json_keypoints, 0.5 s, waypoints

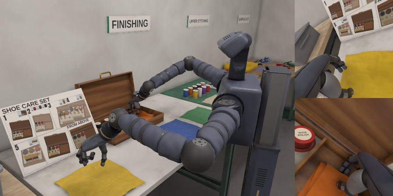R 620 -254 29, -6 3 -100, 93 -36 -7, 23, tips 15 28 125, 24 66 125, 6 66 125, -10 41 63, -22 39 59. L 529 435 116, -1 -1 -100, -98 -19 1, 50, tips 15 -14 125, 24 -80 125, 6 -80 125, -10 -40 66, -21 -39 59. Base. Camera 85 1201 680, 28 -90 -33, -95 -31 3
{"right": {"points": [627.8, -258.3, 148.3, 600.0, -246.7, 30.1, 640.2, -262.2, 27.0], "thumb": [14.9, 27.8, 124.8], "index": [24.0, 65.6, 125.3], "middle": [6.2, 66.2, 125.1], "ring": [-9.9, 41.0, 63.2], "little": [-21.7, 38.9, 59.1]}, "left": {"points": [529.4, 435.6, 235.5, 494.0, 428.2, 115.8, 563.2, 441.4, 115.2], "thumb": [15.0, -14.3, 124.7], "index": [24.1, -79.6, 125.2], "middle": [6.4, -79.7, 125.3], "ring": [-9.8, -40.0, 66.1], "little": [-21.0, -39.3, 59.2]}, "base": [0.0, 0.0, 0.000]}

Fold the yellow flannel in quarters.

{"right": {"points": [628.2, -258.4, 152.4, 600.5, -246.8, 34.3, 640.6, -262.2, 31.2], "thumb": [15.2, 28.5, 124.2], "index": [24.0, 65.4, 125.3], "middle": [6.2, 65.3, 125.2], "ring": [-9.8, 40.0, 65.7], "little": [-21.1, 39.7, 58.8]}, "left": {"points": [529.5, 435.6, 235.4, 494.1, 428.3, 115.7, 563.3, 441.5, 115.1], "thumb": [15.1, -13.8, 123.8], "index": [24.0, -79.7, 125.2], "middle": [6.4, -79.8, 125.3], "ring": [-9.8, -40.0, 66.3], "little": [-21.4, -39.4, 58.7]}, "base": [-0.2, 0.0, 0.000]}
